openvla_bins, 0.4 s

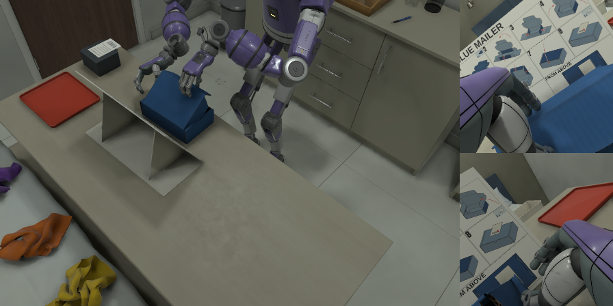R -313 -243 1538, -3 97 -24, -100 -3 0, 30, tips 16 24 124, 21 70 125, 5 69 125, -12 70 122. L -140 -235 1455, -14 74 66, 62 -46 64, 53, tips 15 -12 124, 21 -80 125, 4 -81 125, -12 -81 122. Base. Camera 1121, 3 -64 -77

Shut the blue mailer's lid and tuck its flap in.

128 128 128 128 128 128 86 128 128 128 128 128 128 128 128 128 128 128 128 123 141 135 111 117 138 136 128 127 128 128 128 128 128 128 128 128 128 128 128 128 128
